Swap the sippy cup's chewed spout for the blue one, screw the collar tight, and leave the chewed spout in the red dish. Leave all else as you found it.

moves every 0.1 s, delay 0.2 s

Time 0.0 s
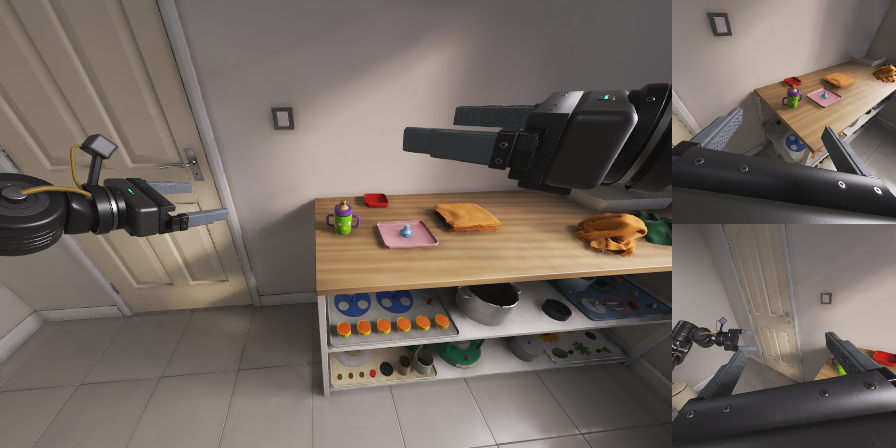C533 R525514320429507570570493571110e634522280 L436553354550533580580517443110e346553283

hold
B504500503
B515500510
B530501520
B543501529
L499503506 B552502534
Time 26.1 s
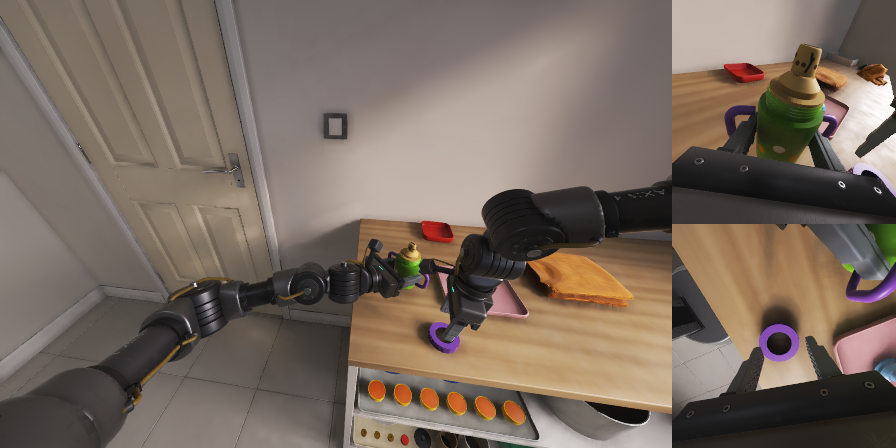C533 R561616332490599512536492593044e619521295 L550614367586526544546500411064e427605330

R497453526517515522500
R496454526516515523500
R494461527515514524500
R490473528514512524500
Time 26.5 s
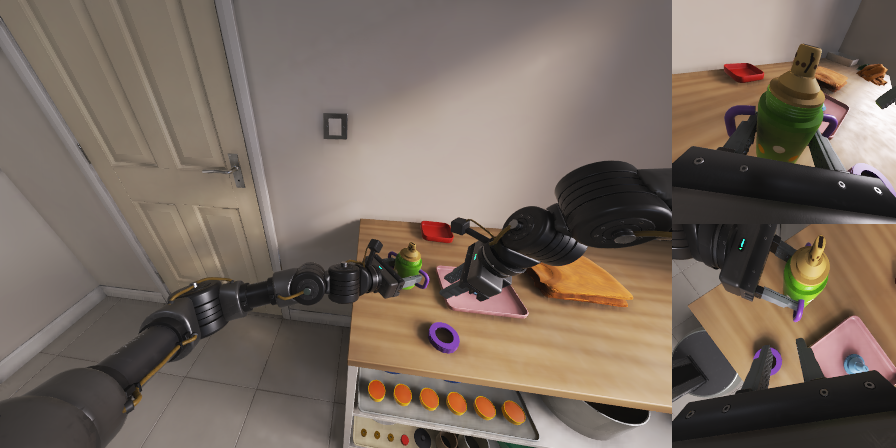C533 R560597343468586541559484579034e634523281 L550614367586526544546500411064e426605330

R484487530513511524500
R480499530512509522496e507532507
R479507527509506517500e498527515
R480512525506504511494e494524519
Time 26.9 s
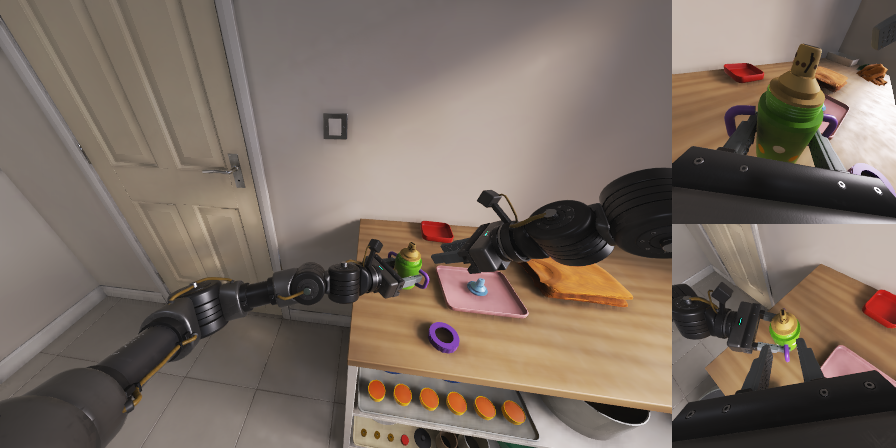C533 R555587355452562562576494565034e640535279 L550614367586526545546500411064e426605330

R483513520503502506500e491520520
R486512516
R491508510
R494505505500500500481
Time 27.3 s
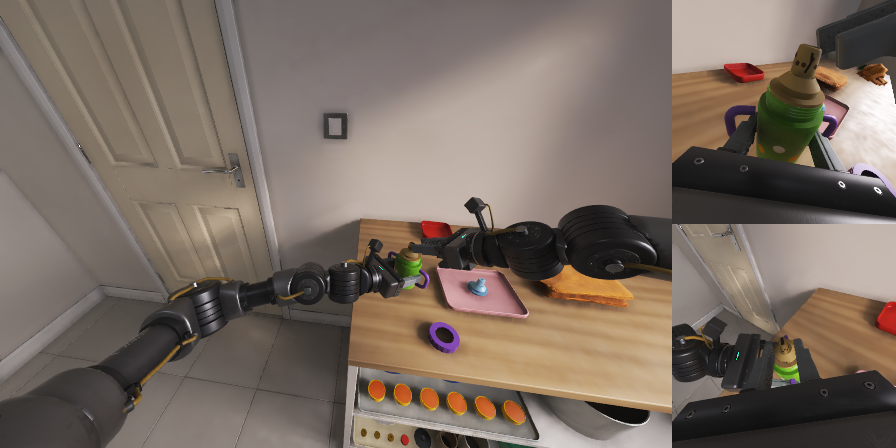C533 R548591365447550569580500561028e637542286 L550614367586526545546500411064e427605329

hold
hold
hold
hold
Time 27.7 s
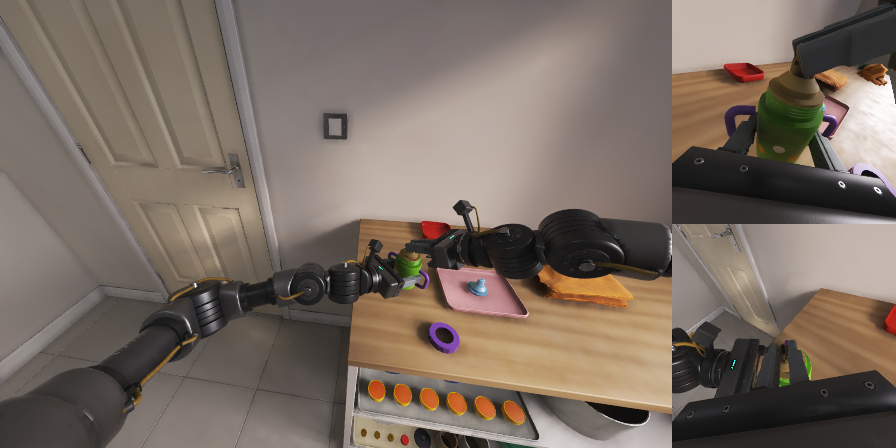C533 R546593367447550569580500561012e635543288 L550614367586526544546500411064e426605329

R500500500500500499497
R500500500500500499497
R500500500500500500497
R500501500500500500497
R500500500
R500496500
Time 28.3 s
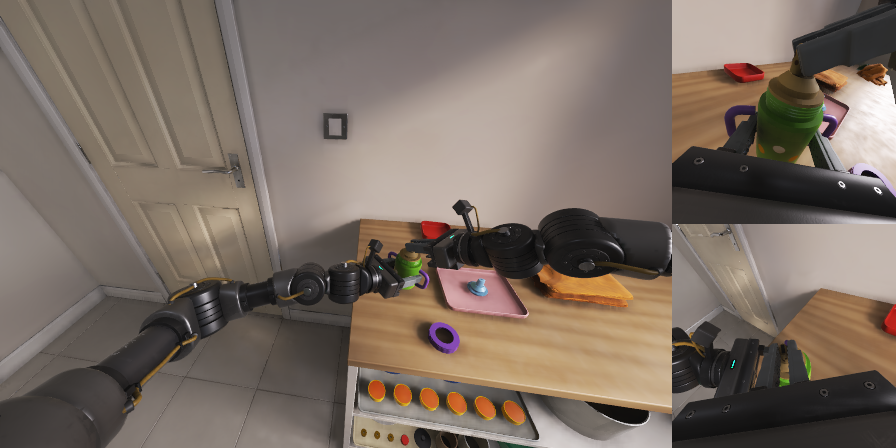C533 R546593367448550569580500561012e635543288 L550614367586526544546500411064e427605329

R500491501
R504486506500501500500
R510483514500504500500
R520486527500508500500
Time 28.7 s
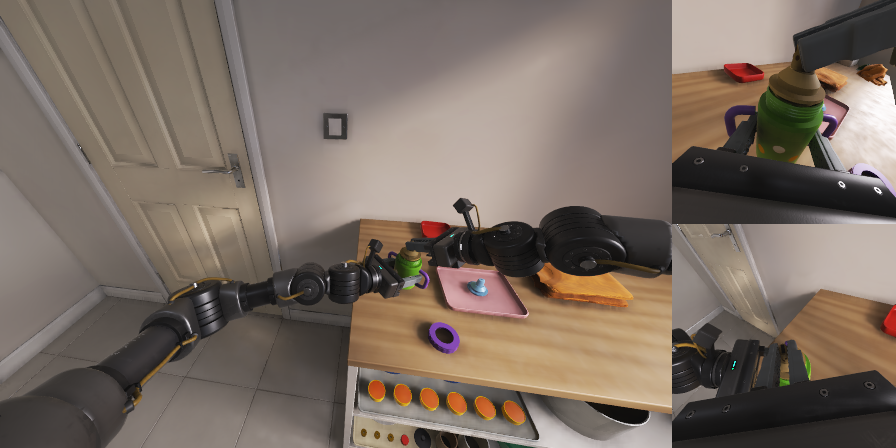C533 R546591368448550569580500560012e635541288 L550614367586526544546500411064e427605330

R528491538500511500500e494494505
R533496546500512500500e492497508
R536500549500513500500e490500511
R537506549500514500500e488505515
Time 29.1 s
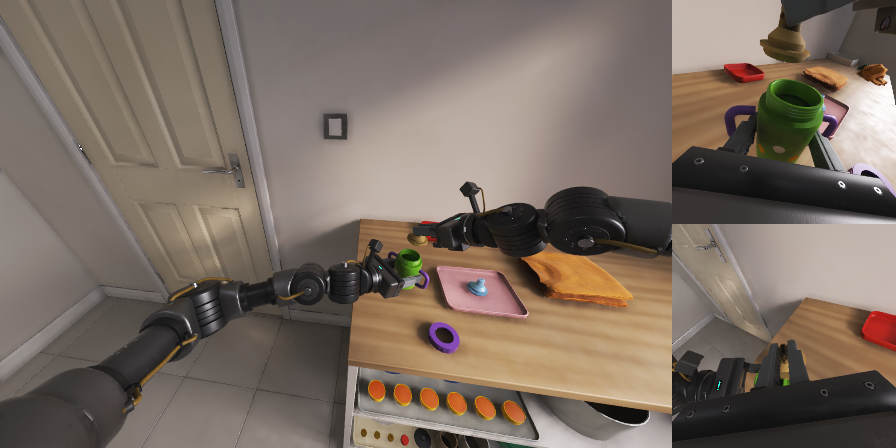C533 R555586380456550575586500550012e633539290 L550614367586526545546500411064e427605330

R537512549500515500500e486510518
R537520550500516500500e483515521
R538526551501516500500e480518523
R538529550501516500500
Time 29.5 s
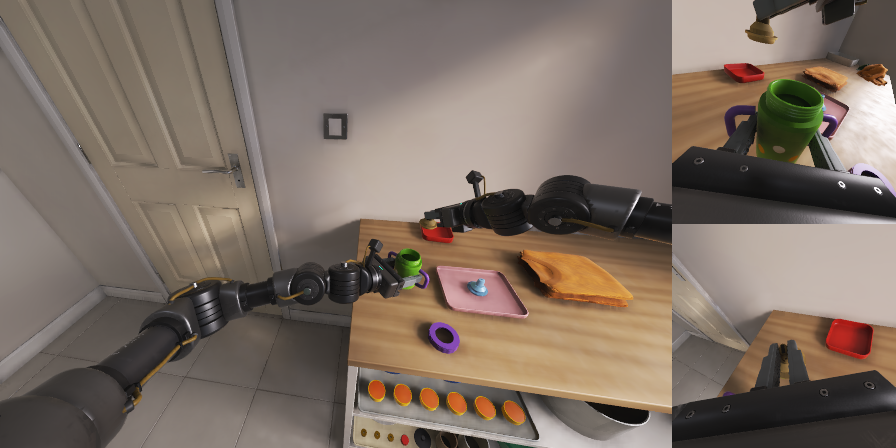C533 R569588398470550581594500535012e629541294 L550614367586526545546500411064e427605330

R537528548500515500500
R537528547500515500500
R535528545500515499500
R529529537501513499500
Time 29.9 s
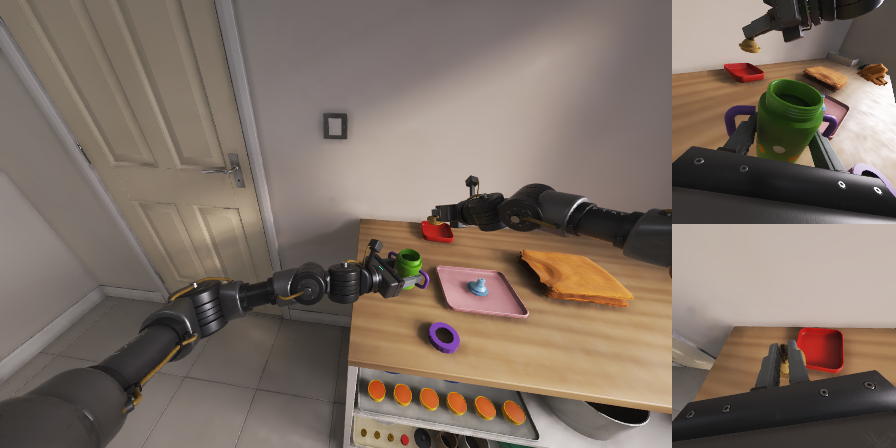C533 R586600422490550586599501511012e616551307 L550614367586526545546500411064e426605330

R521528528501510500500
R512523515
R505515506500503499500
R502507501
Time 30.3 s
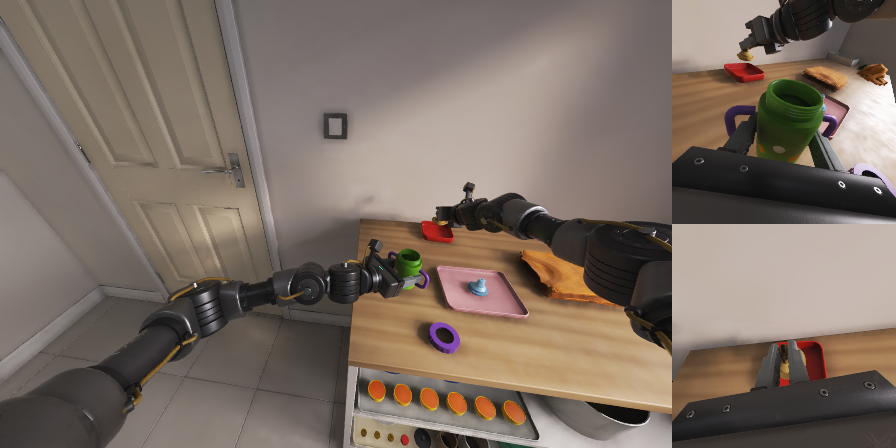C533 R598612436504550586600501495012e602562315 L550614367586526545546500411064e427605329

hold
hold
hold
R499505499
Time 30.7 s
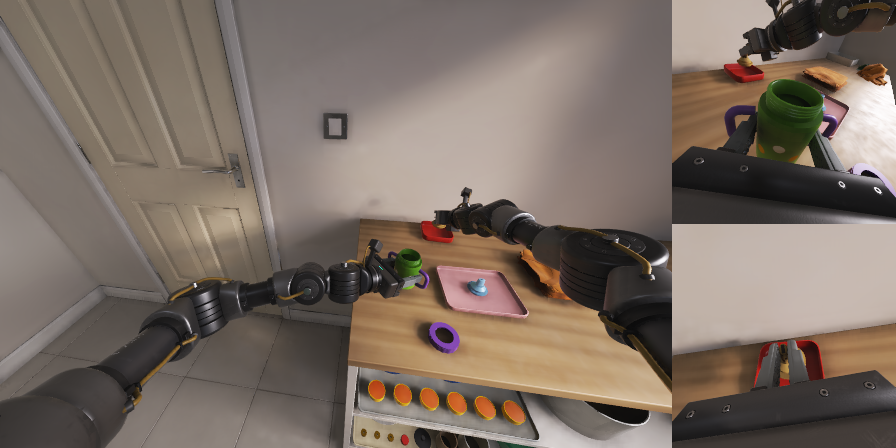C533 R598615437506550586600500494012e601564316 L550614367586526544546500411064e427605330

R498511498
R497518497
R497520497
R498516498
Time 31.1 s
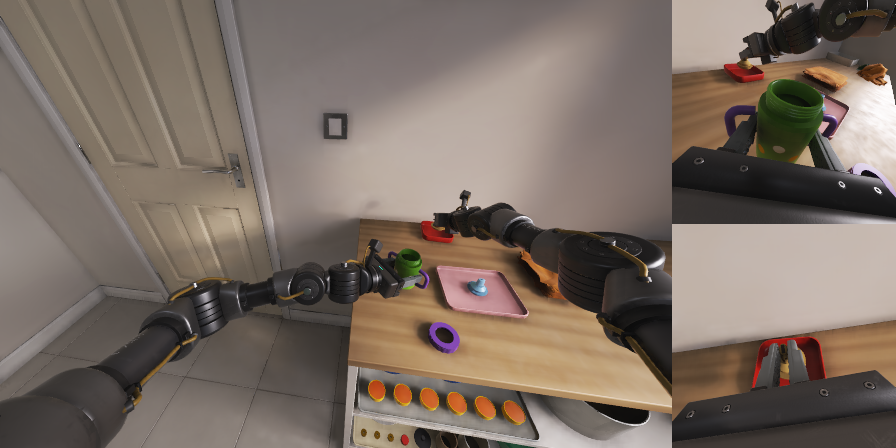C533 R598618436506550586600500493012e601565316 L550614367586526544546500411064e427605330

R499508499500500500518
hold
hold
R500501500
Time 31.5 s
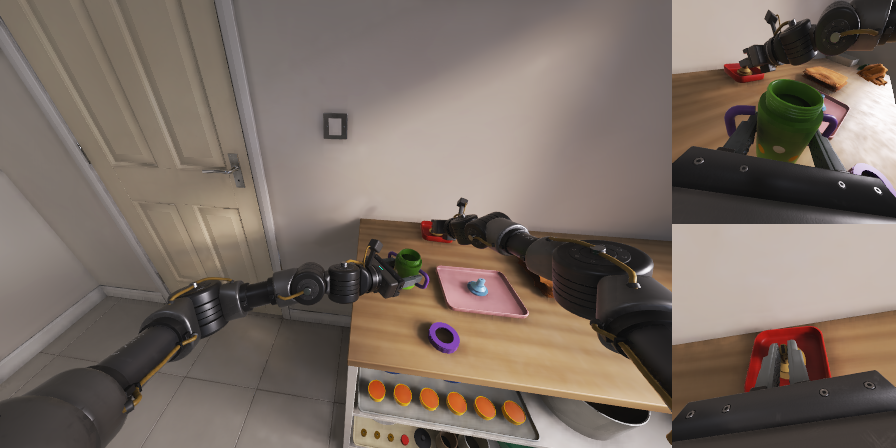C533 R597624435506550586600500494016e600569316 L550614367586526544546500411064e427605330

hold
hold
hold
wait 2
R500495498
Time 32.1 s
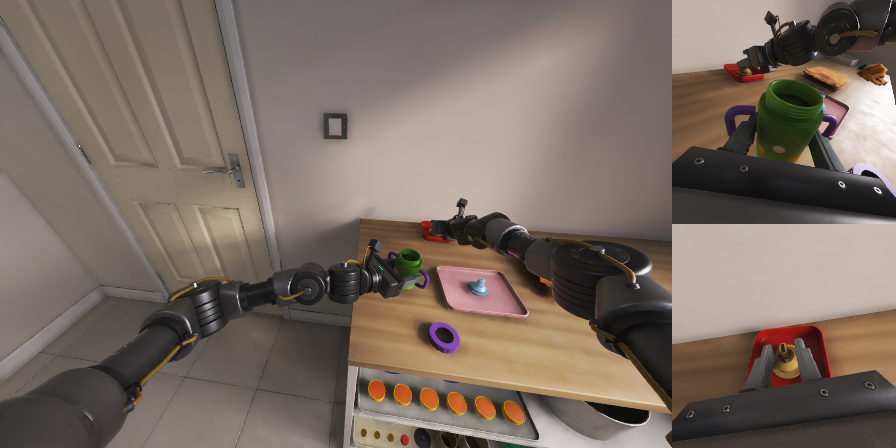C533 R597624435506550586600500494030e600569316 L550614367586526544546500411064e427605330

R500490496
R500484490
R500481481
R501481467499500501500e539474480
R501485454498501501503
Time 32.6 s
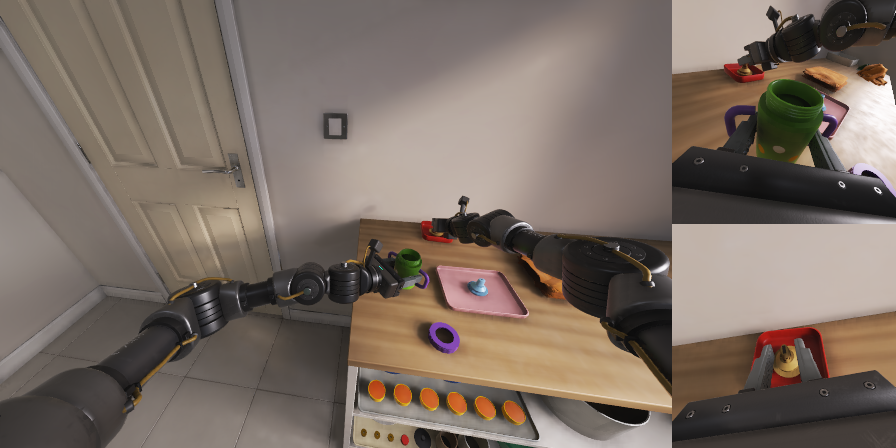C533 R597619432506550586600500493030e608564313 L550614367586526544546500411064e427605329

R502489444498501500500
R501494440497501500500
R502495438497501501500
R501495438497501501500e533488467
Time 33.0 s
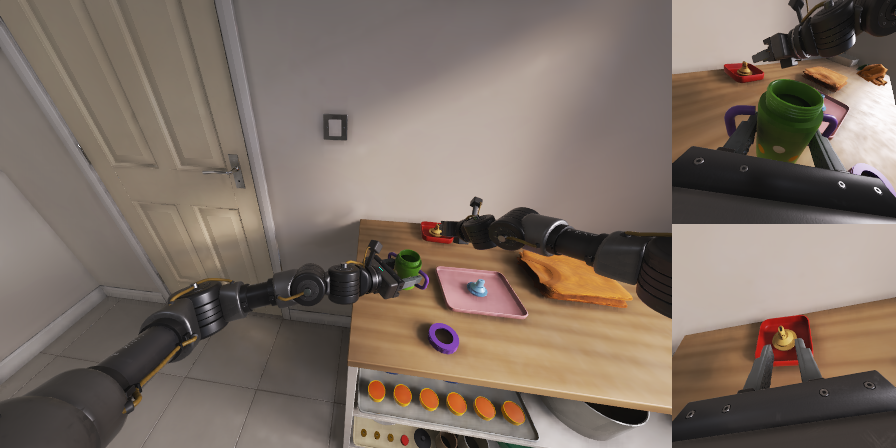C533 R597614416506552585600500492033e621557304 L550615367586526544546500411064e426605329

R502495438497502500500e528488467
R501495439497502500500e524490469
R502496438496501500500e522489470
R502496438496501501500
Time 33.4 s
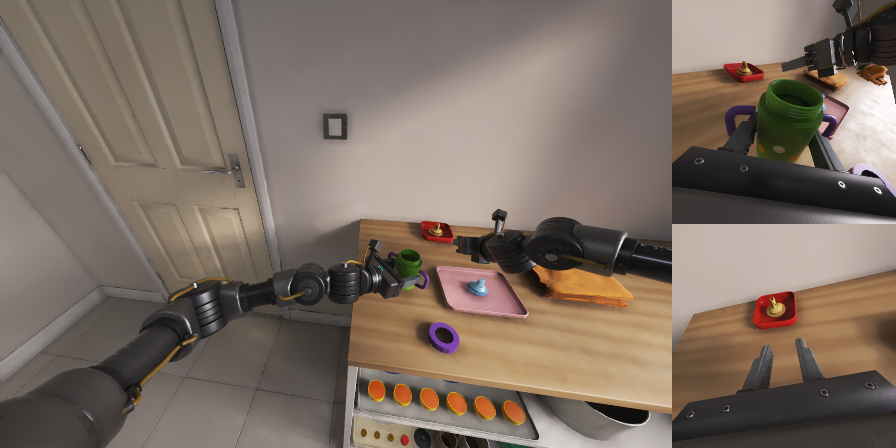C533 R598611387508555583599500490033e638551286 L550614367586526544546500411064e426605330

R502497441497502501500
R502500447497502500500
R502506463497501500500
R502511480497501500500
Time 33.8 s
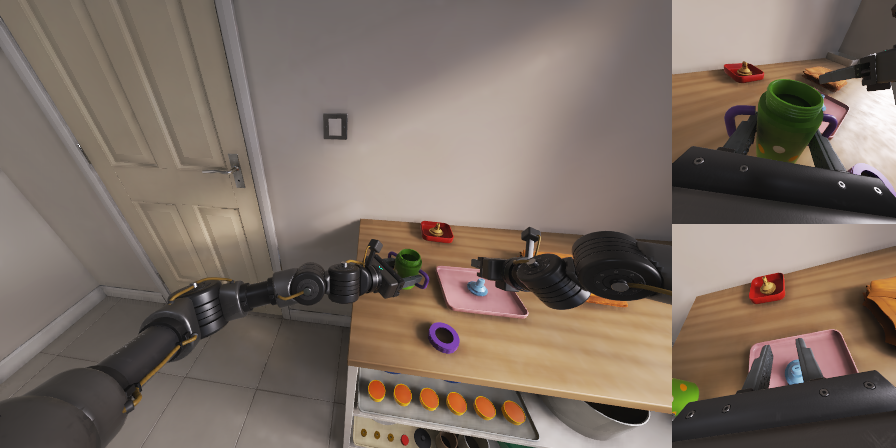C533 R598609362509558581599501488033e645548274 L550614367586526544546500411064e426605330

R502513495497501500500
R501511502498501500500
R501506503
hold
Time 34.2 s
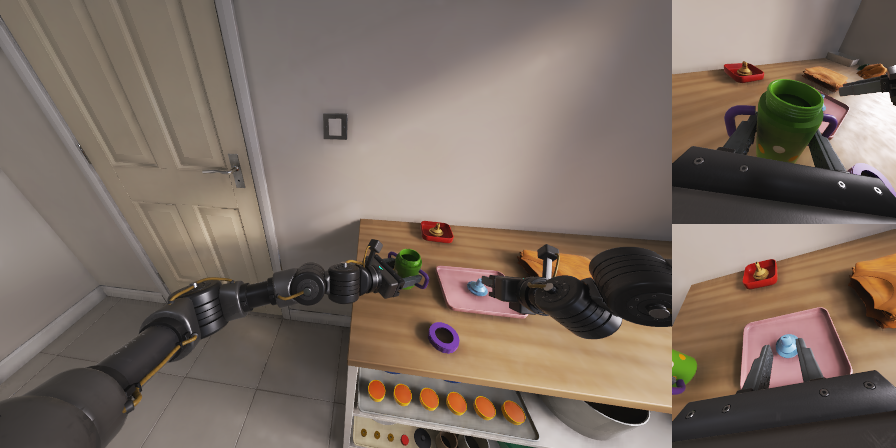C533 R599613355510561579599500487033e646549273 L550614367586526545546500411064e426605330

hold
R500500500
R500501501500500500497
R500503504
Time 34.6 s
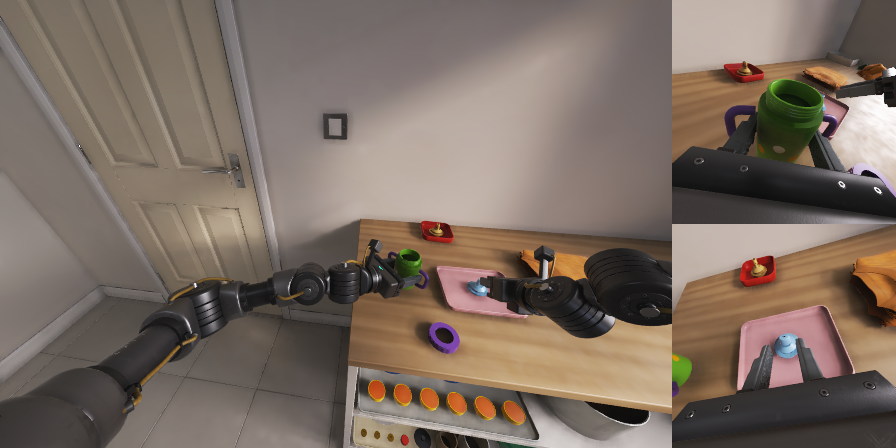C533 R599614355510561578599500486033e646550273 L550614367586526544546500411064e426605330

R501507507e498500504
R501512512e498506507
R501516516e497510508
R501516517500500500500e496510509
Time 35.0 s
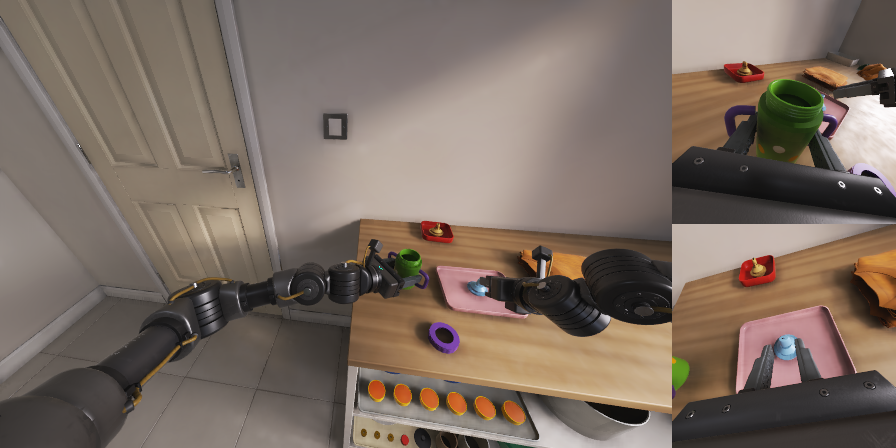C533 R600616358511561578599500486030e646551275 L550614367586526544546500411064e426605330

R501513515e496508508
R501508511e498507506
R501505507
R500503503
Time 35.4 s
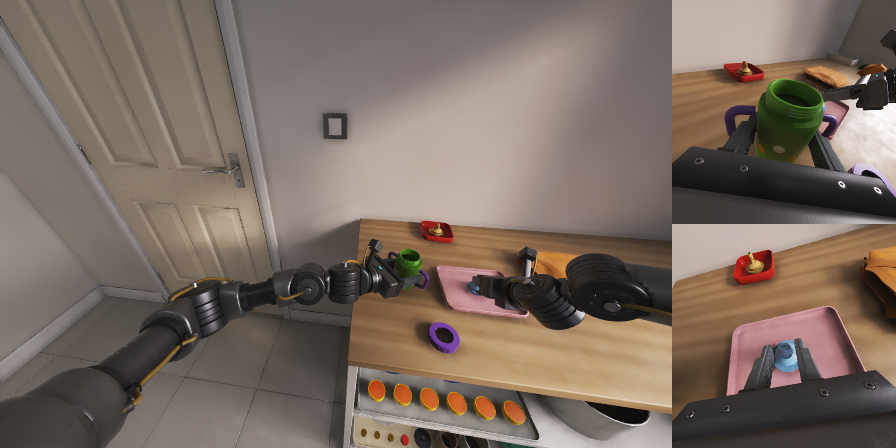C533 R600623364511562578599500486030e644554278 L550614367586526544546500411064e426605329

hold
hold
R500499500500500500493
hold
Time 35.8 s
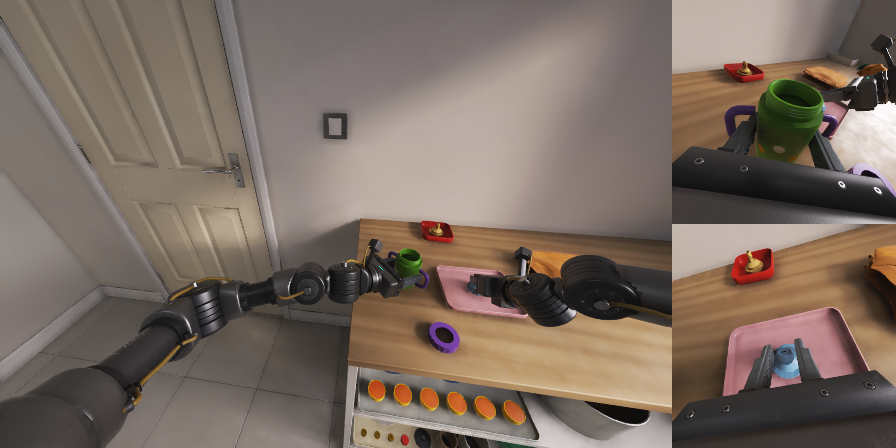C533 R600624366511561578599500486030e644555278 L550614367586526544546500411064e427605330

hold
R500500499500500500493
hold
R500500500500500500493
R500500500
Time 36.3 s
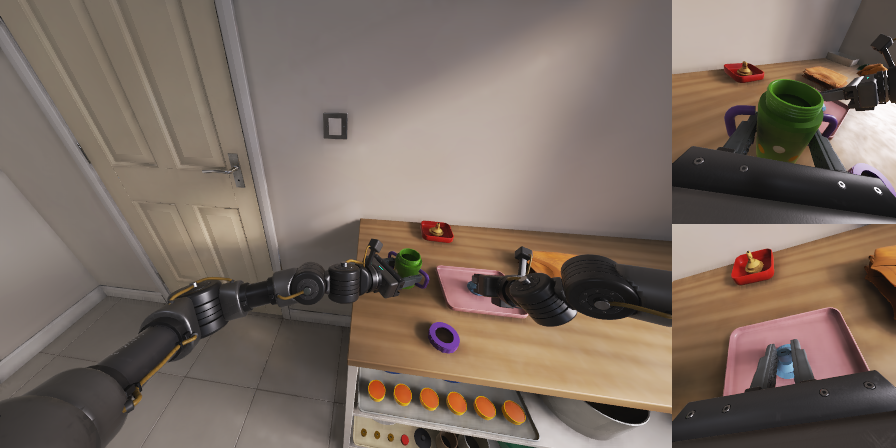C533 R601623366511561578599500486020e644555278 L550614367586526544546500411064e426605330

R500500500500500500493
R500500500500500500504
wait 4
R500495500
R499490500
R497480500500499499500
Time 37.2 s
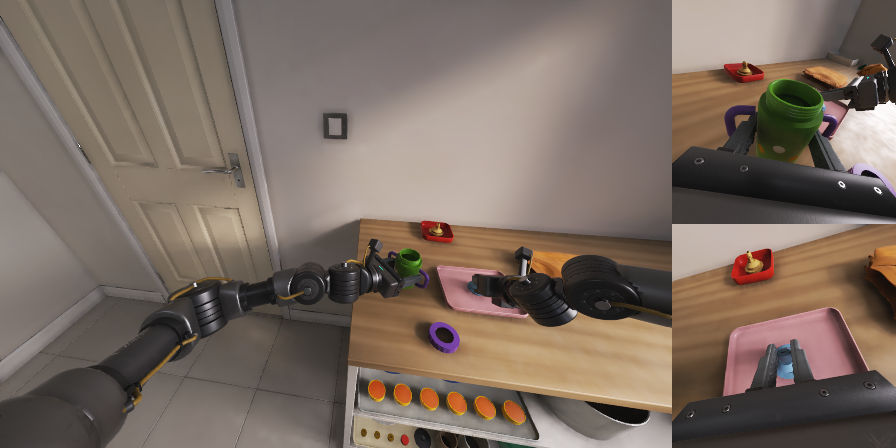C533 R601623366511561578599500486019e644555278 L550614367586526544546500411064e426605330

R492471500500497499500
R483462501500492500500
R474458501500487500500
R466456501500483500500e497476498
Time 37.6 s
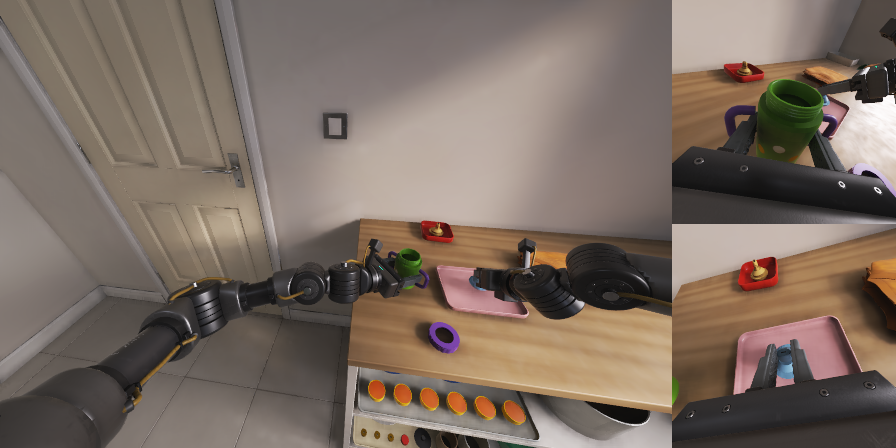C533 R598614366508561578599500490019e644549278 L550614367586526544546500411064e426605330

R460456501500480500500e495476500
R456458501500479500500e494479502
R454463501500479500500e492484506
R450473502500479500500e489486511
